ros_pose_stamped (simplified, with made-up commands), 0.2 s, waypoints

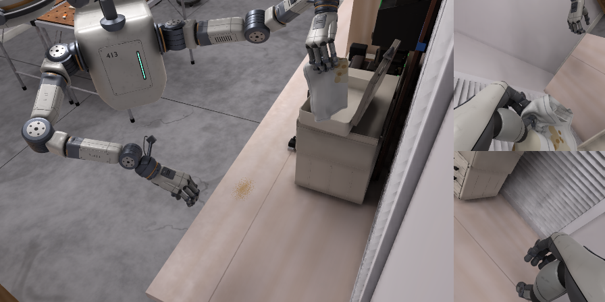R 452 69 298, 8 12 -99, 47 87 14, 36, tips 15 21 125, 21 72 125, 4 72 125, -13 73 122, -28 75 109. L 424 530 632, 25 21 -94, -63 78 1, 0, tips 18 -48 121, 22 -62 126, 4 -57 124, -13 -54 122, -27 -56 109. Camera 1235 44 1207, -71 16 -69, 30 95 -9
right_pose: {position: {x: 0.4523, y: 0.0695, z: 0.2979}, orientation: {x: 0.242, y: 0.968, z: 0.066, w: 0.023}}
right_gripper: {position: 0.0356}
right_thumb: {thumb_x: 0.0146, thumb_y: 0.0215, thumb_z: 0.1245}
right_index: {index_x: 0.0210, index_y: 0.0717, index_z: 0.1252}
right_middle: {middle_x: 0.0042, middle_y: 0.0724, middle_z: 0.1248}
right_ring: {ring_x: -0.0128, ring_y: 0.0726, ring_z: 0.1219}
right_little: {little_x: -0.0275, little_y: 0.0747, little_z: 0.1094}
left_pose: {position: {x: 0.4238, y: 0.5301, z: 0.6319}, orientation: {x: -0.329, y: 0.930, z: 0.058, w: 0.157}}
left_gripper: {position: 0.0000}
left_thumb: {thumb_x: 0.0177, thumb_y: -0.0480, thumb_z: 0.1208}
left_index: {index_x: 0.0219, index_y: -0.0616, index_z: 0.1260}
left_middle: {middle_x: 0.0038, middle_y: -0.0566, middle_z: 0.1241}
left_ring: {ring_x: -0.0127, ring_y: -0.0536, ring_z: 0.1216}
left_little: {little_x: -0.0272, little_y: -0.0557, little_z: 0.1093}

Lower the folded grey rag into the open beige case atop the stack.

right_pose: {position: {x: 0.4525, y: 0.0695, z: 0.2978}, orientation: {x: 0.242, y: 0.968, z: 0.066, w: 0.023}}
right_gripper: {position: 0.0354}
right_thumb: {thumb_x: 0.0142, thumb_y: 0.0210, thumb_z: 0.1245}
right_index: {index_x: 0.0210, index_y: 0.0722, index_z: 0.1252}
right_middle: {middle_x: 0.0042, middle_y: 0.0728, middle_z: 0.1247}
left_pose: {position: {x: 0.4320, y: 0.5153, z: 0.6166}, orientation: {x: -0.330, y: 0.933, z: 0.047, w: 0.134}}
left_thumb: {thumb_x: 0.0192, thumb_y: -0.0702, thumb_z: 0.1083}
left_index: {index_x: 0.0200, index_y: -0.0407, index_z: 0.1177}
left_middle: {middle_x: 0.0043, middle_y: -0.0506, middle_z: 0.1209}
left_little: {little_x: -0.0275, little_y: -0.0561, little_z: 0.1093}
